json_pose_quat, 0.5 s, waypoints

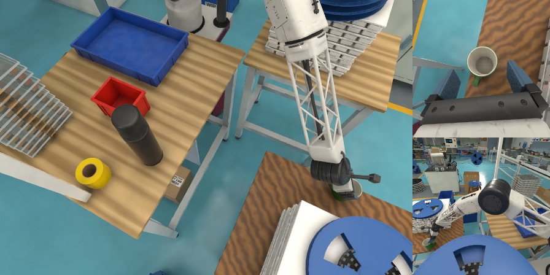R 544 995 696, -25 64 -73, 93 36 0, 94. Camera 967 639 1555, -38 -22 -90, -45 89 -3
{"arm": {"position": [0.544, 0.995, 0.696], "rotation": [0.303, -0.525, -0.768, -0.209], "gripper": 0.094}}

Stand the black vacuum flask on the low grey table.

{"arm": {"position": [0.592, 0.861, 0.834], "rotation": [0.280, -0.602, -0.707, -0.243]}}
